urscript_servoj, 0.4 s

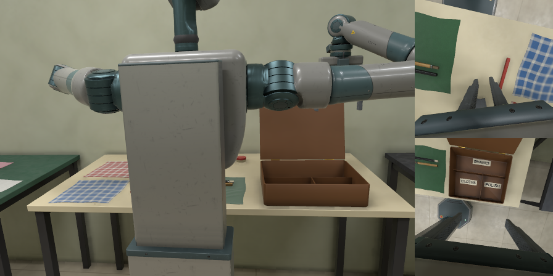R joints 54 88 -20 134 -65 115 -130, 325 -456 378, 0 0 -100, 0 -100 0, 128. L joints 99 49 -121 117 -98 65 -91, 527 273 100, 3 0 -100, -35 94 -2, 32. Torso joints 758. Base. Camera -786 -164 535, 96 14 -23, 13 -99 -4
servoj([0.9437, 1.5403, -0.3424, 2.3340, -1.1420, 2.0044, -2.2638]) # right
rq_move(0) # right
servoj([1.7218, 0.8588, -2.1120, 2.0472, -1.7167, 1.1293, -1.5817]) # left
rq_move(191) # left
set_torso([0.758])
set_base([0.000, 0.000, 0.0000])

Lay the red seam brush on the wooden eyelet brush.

servoj([0.9528, 1.5306, -0.3391, 2.3303, -1.1370, 2.0189, -2.2572]) # right
servoj([1.7273, 0.9610, -2.1616, 1.9896, -1.6940, 1.1083, -2.0308]) # left
rq_move(183) # left
set_torso([0.755])
set_base([0.000, 0.000, -0.0003])
